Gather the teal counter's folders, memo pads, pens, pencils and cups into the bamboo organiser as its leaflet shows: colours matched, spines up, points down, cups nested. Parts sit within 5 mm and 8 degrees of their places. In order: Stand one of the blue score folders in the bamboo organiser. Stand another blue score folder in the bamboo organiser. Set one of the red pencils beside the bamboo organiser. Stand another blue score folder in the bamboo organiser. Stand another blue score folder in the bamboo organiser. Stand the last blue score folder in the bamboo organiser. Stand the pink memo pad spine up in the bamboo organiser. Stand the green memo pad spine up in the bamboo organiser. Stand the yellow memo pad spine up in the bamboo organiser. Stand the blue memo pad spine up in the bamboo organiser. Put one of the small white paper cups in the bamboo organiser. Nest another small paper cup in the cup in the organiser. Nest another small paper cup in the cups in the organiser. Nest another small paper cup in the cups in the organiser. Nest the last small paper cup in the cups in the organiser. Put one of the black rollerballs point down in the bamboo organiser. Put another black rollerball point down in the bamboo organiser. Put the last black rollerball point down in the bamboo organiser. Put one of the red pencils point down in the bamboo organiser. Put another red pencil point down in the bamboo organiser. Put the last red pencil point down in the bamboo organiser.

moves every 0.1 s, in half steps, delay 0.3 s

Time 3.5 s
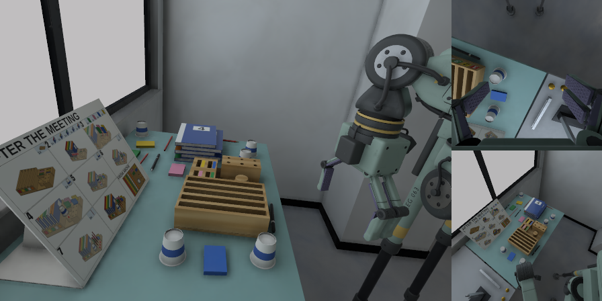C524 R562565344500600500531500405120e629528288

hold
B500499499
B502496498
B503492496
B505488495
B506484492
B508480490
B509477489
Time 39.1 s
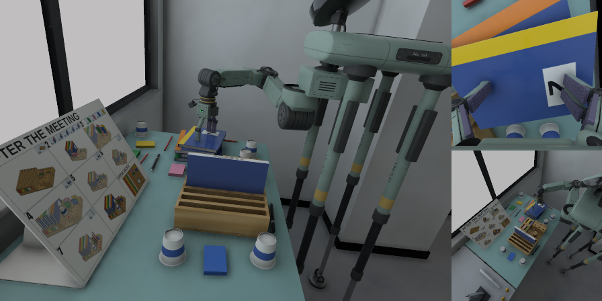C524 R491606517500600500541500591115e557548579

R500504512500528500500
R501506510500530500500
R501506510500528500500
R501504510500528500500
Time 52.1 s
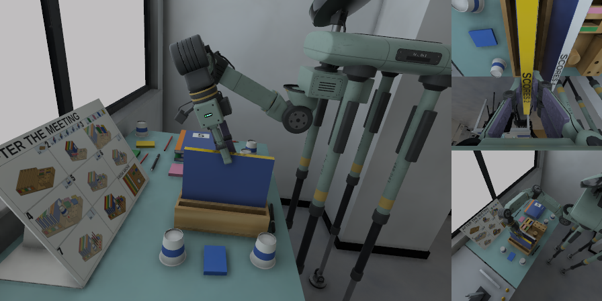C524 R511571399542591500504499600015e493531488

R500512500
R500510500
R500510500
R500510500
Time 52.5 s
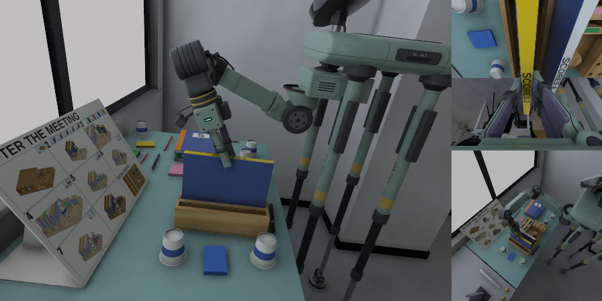C524 R511573399542591500504499600015e493532488

R500510500
R499510502
R499510502
R500510500
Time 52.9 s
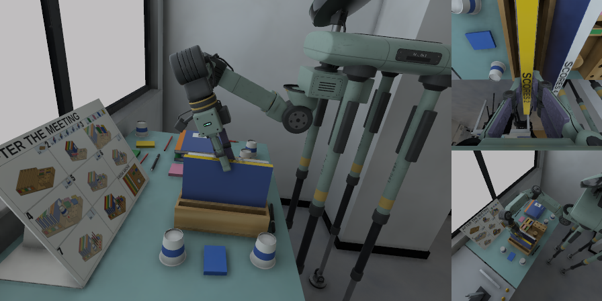C524 R511576399542591500504499600015e492533488

R500510500
R500510500
R500510500
R500510500500500500510
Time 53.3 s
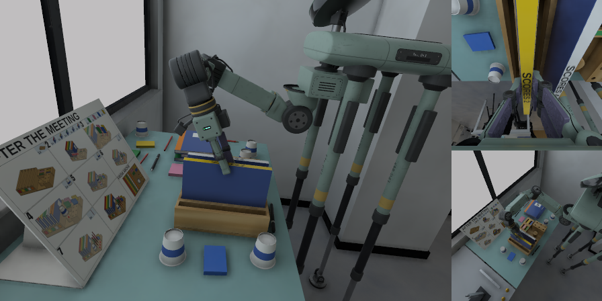C524 R510578399542591499504499600015e492534489

R500506500500500500504
hold
hold
hold
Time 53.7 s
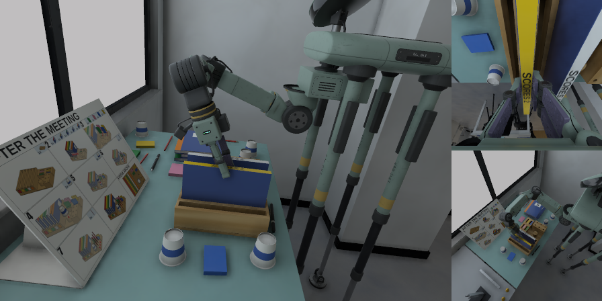C524 R511581399542591499504499600017e491535489

hold
hold
R493484500
R486466503
R479452515491502499500
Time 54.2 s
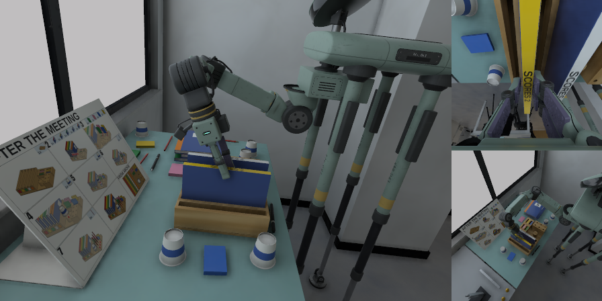C524 R510581399542591499504499600020e491535489

R474448533485506497496
R472460565481510500500
R473478590480512501500e509516627
R475498603482512505500
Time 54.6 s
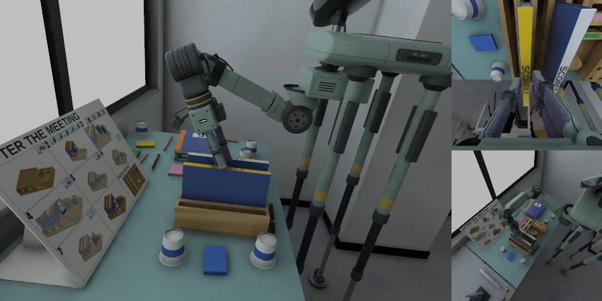C524 R507573401542591495505503600020e492533491

R477514606489512510500
R481526607494512513500
R482532605497512515500
R484536603501512517500
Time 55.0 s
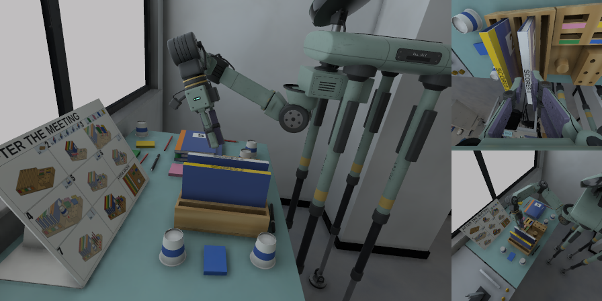C524 R502570420538590480514516598016e494535515

R485538602505512518500
R486542603510510518500e560514584
R486542603511510519500
R488544604511508519500
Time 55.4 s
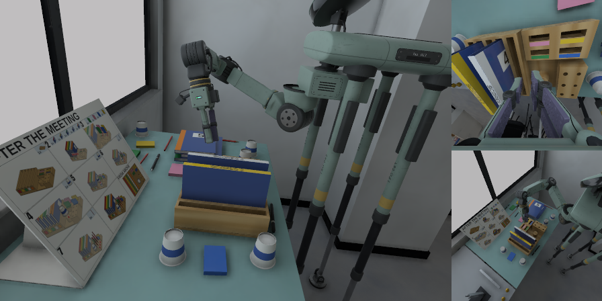C524 R498577442525594475520520596016e504538540

R491540603511506516500
R491538606512504515500
R491534606513504513500
R495530608511502512500e578526552
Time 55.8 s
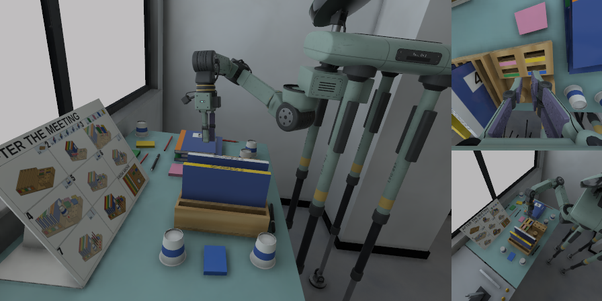C524 R495586464510597480524517595016e519541557

R498526610511500509500e582532550
R500522607509498508500
R504518609509496508500
R507512611507494507500
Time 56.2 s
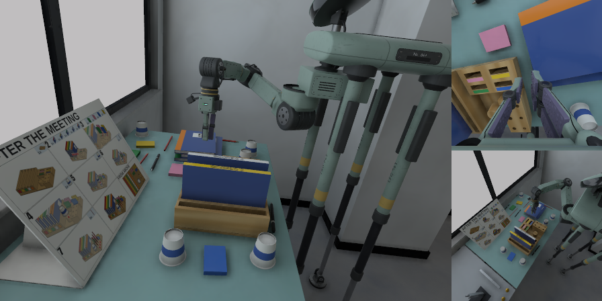C524 R494593487500599487525512596016e535546570

R511508609506494506500
R515504610504492505500
R520504610502490504500
R522506607501490503500e601508505
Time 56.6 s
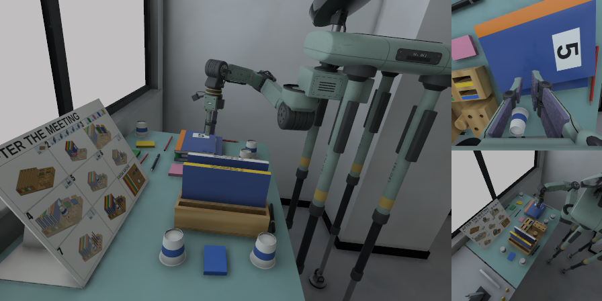C524 R495596510495600492522509597016e555553579

R525510606500488500500e591502499
R526514597502488497500e573504497
R524522584500488493500e555486492
R516522560501490491500e537478495
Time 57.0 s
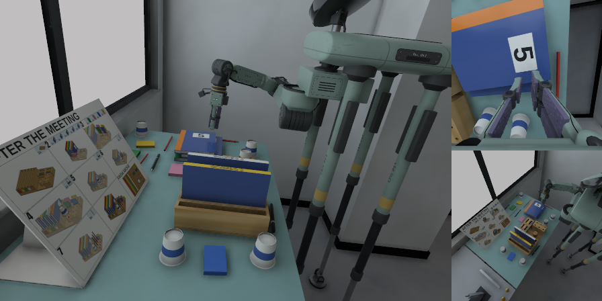C524 R499597533493599492515509599016e576559582

R512516541502492494500
R505508518
R503504507501498498500
R500500500
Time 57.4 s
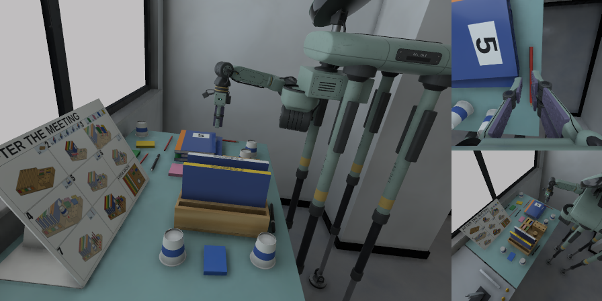C524 R503601548498600491507509599016e589558581

hold
hold
hold
R508510498
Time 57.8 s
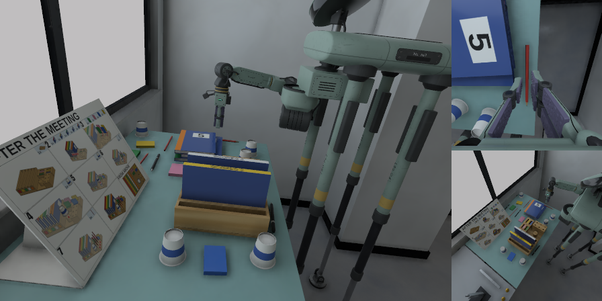C524 R504602550499600492505508600016e589558581

R517522499
R516538498
R508550495
R500552496
R500548496
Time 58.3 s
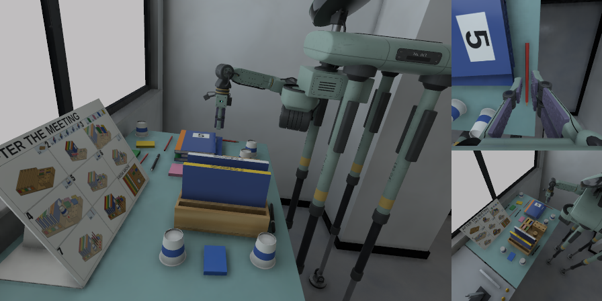C524 R505604550499600492505508600016e591559581

R500540496
R499530497
R498516499
hold
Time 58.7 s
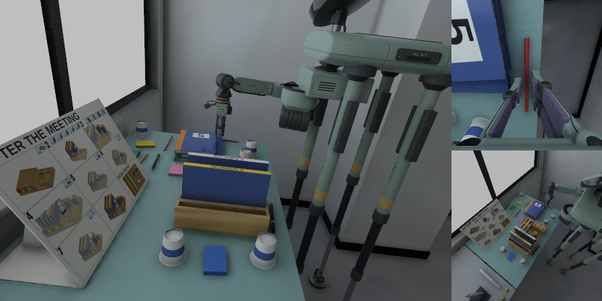C524 R506615549500600492505508600016e592564581

R500506500500500500485
hold
hold
hold
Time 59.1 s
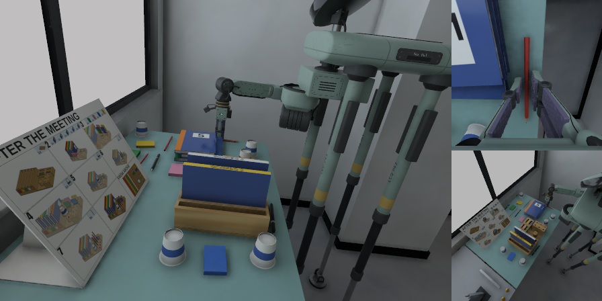C524 R506618549499600492505508600015e592566581

hold
hold
hold
hold
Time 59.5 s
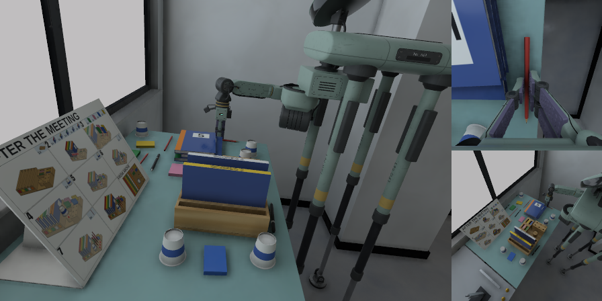C524 R506618549499600493505507600008e592566581

R498486499499500502500
R499466502500496504500
R493436503504486512500
R486416496507474519500
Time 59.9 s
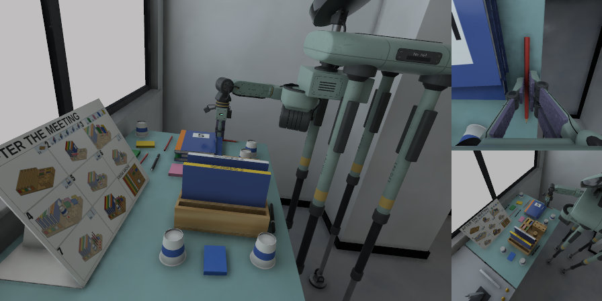C524 R506618549499600492505508600007e592566581

R475426460505466518500
R465446425503462514500
R461468401500462507500
R463484395498466503500
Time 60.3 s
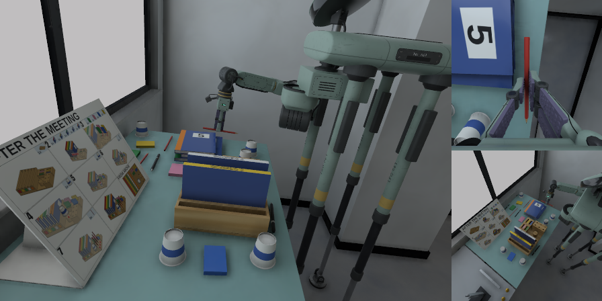C524 R504604548490599495492504600007e594561581

R463492391499468502500
R464494386501466498500
R468498391502466497500
R468498391503466495500e373482476
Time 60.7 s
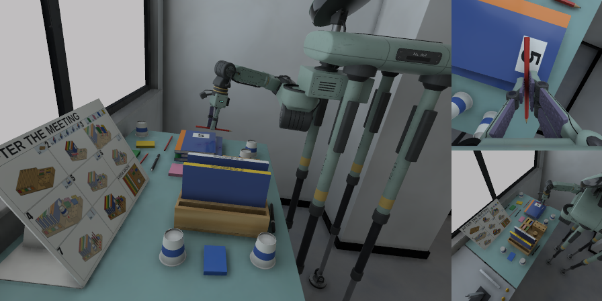C524 R496598528487599492466503594007e580557582

R468500391505466496500
R467500389506464494500
R468502391507466497500
R466504390507466497500
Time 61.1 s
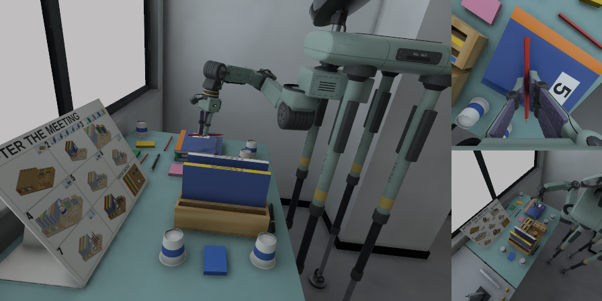C524 R489597504492599493444502583007e555551579

R468506391507466497500
R466508393505466496500
R466510393504466498500
R466512393504466498500
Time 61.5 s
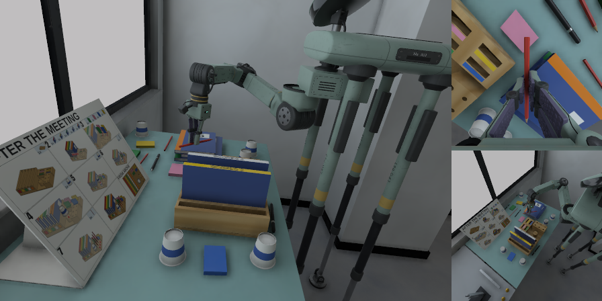C524 R482598481497600497425500566007e527546566

R466516393502464497500
R466520393499462494500
R467526396497462493500
R467528396497464493500
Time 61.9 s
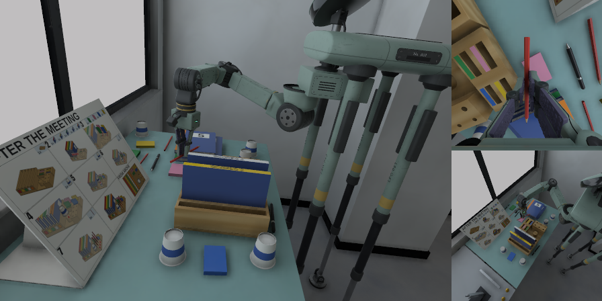C524 R476600458501600501411500545007e507544546

R468532394496464495500
R472536403496468495500
R481546438495478497500
R488554474
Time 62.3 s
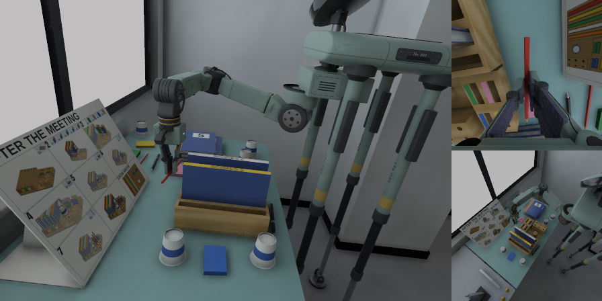C524 R469605435507600501402506519007e493548524

R494548494497498501500
R499534502499500502510
R499518502
R499508502500500500500
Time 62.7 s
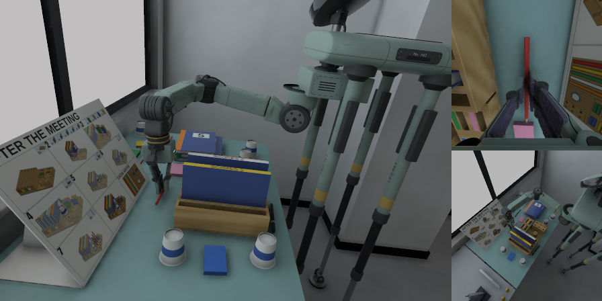C524 R466615424509600500401509506007e488555510

hold
hold
hold
R498488503
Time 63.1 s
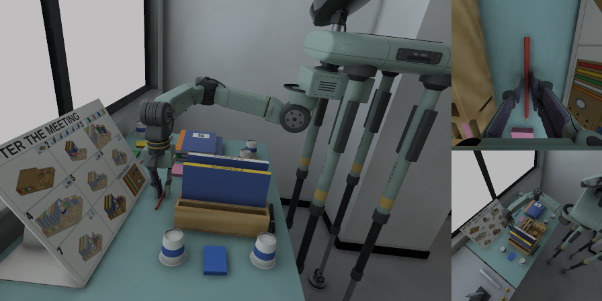C524 R466618424508600500401508506017e488557510

R496472502500502500500
R497462508499510502500
R502464516501520503482e507484519
R507472533501534503500e511488538
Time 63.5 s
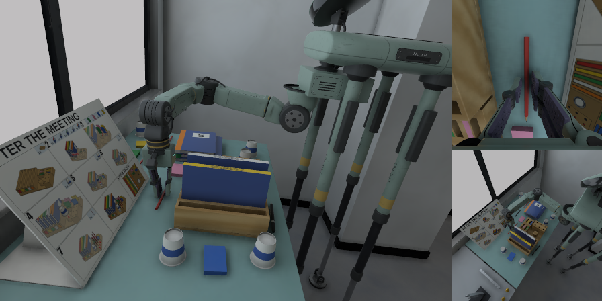C524 R466616424508600500401508506017e488556510

R513482551501546506500
R517486566501552506500
R521488571500554504500
R522488573499554502500
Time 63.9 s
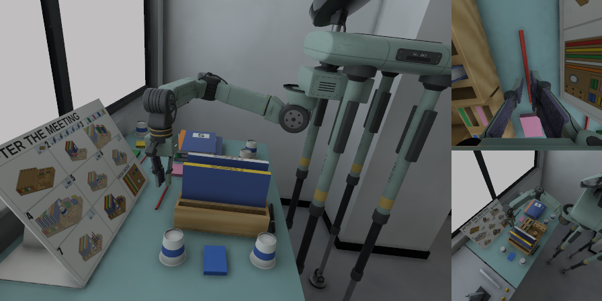C524 R466610429506600498403506524010e489553515

R520488572500554500500
R518488571500554500500
R520488572500554500500
R520486572501554498500
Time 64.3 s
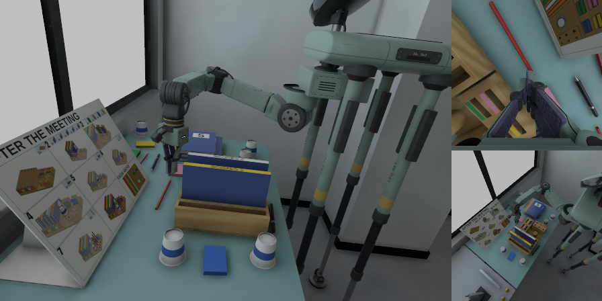C524 R471607444501600496420503560000e496549531

R518484571501554498500
R517484573502554497500
R518486571502554497500
R515488562504548498500
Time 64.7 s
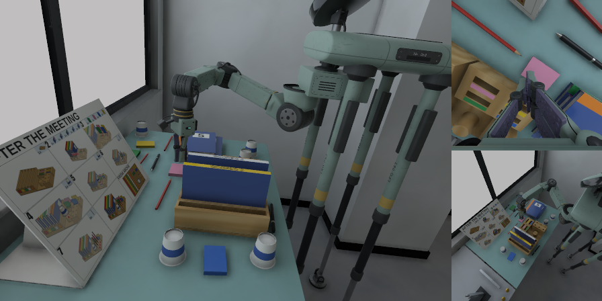C524 R475604459500600496450503586000e506544545

R515488555506542499500
R510492540506530499500
R507494526504520498500
R504498512503510499500
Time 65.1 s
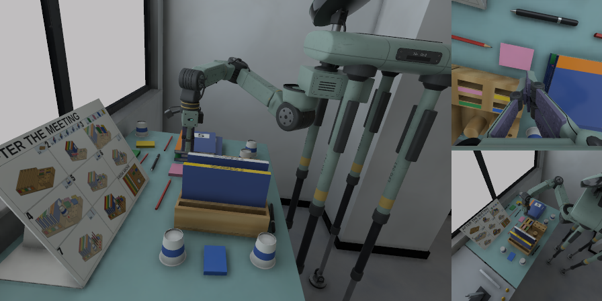C524 R478601473500600498485502599000e517540555

hold
hold
hold
R500512500
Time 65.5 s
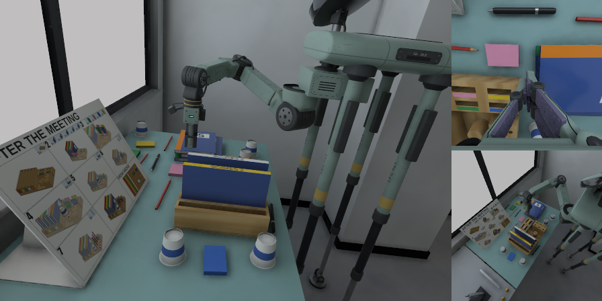C524 R480600478500600500498500600000e522537558

R500524500
R500540500
R498550499
R500554500
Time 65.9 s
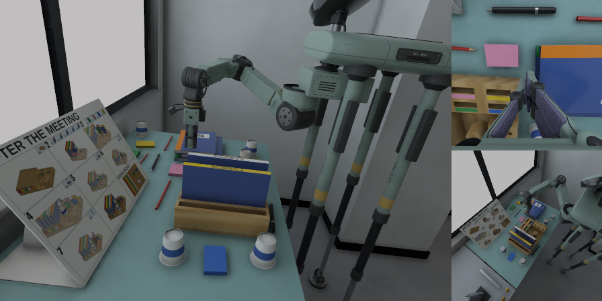C524 R480602478500600500498500600000e522537558

R500552500
R500542500
R501530503
R500516514e509516513
